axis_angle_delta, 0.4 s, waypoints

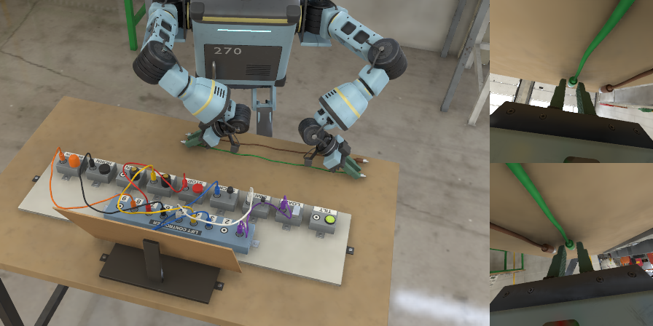R 376 -167 21, -19 -75 -64, 97 -23 -2, 21. L 502 363 21, 18 75 -63, -97 24 1, 21. Base. Camera 1686 -52 1234, -71 4 -71, 1 100 4

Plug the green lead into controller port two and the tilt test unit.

right position: 0.0 0.0 -0.7; rotation: 0.77 -0.64 -0.04 0.5; gripper: 0.3
left position: 0.0 -0.1 -0.7; rotation: -0.54 0.08 -0.84 0.1; gripper: 0.0
